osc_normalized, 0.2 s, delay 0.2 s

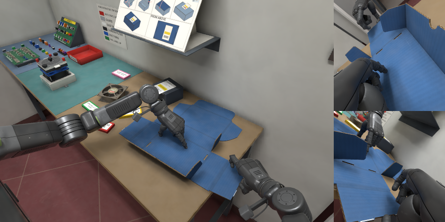R 561 -234 20, 26 37 -89, 50 74 45, 32, tips 14 14 108, 16 78 107, 7 43 74, -10 40 67, -22 39 60. L 568 32 13, 7 -1 -100, -7 100 -1, 74, tips 15 15 121, 15 -104 124, 6 -43 75, -10 -40 66, -21 -39 60. Base. Camera 121 -312 643, 59 49 -64, 62 -79 -3

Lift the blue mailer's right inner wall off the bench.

[-0.001, 0.055, 0.095, 0.000, 0.000, 0.000, 0.39, 0.000, 0.000, 0.000, 0.000, 0.000, 0.000, 0.000, 0.000, 0.000, 0.000, 0.000, 0.000, 0.000, 0.000, 0.000, -0.001, 0.002, 0.001, 0.000, 0.000, 0.000, -0.22, 0.000, 0.000, 0.000, 0.000, 0.000, 0.000, 0.000, 0.000, 0.000, 0.000, 0.000, 0.000, 0.000, 0.000, 0.000, 0.000, 0.000, 0.000]
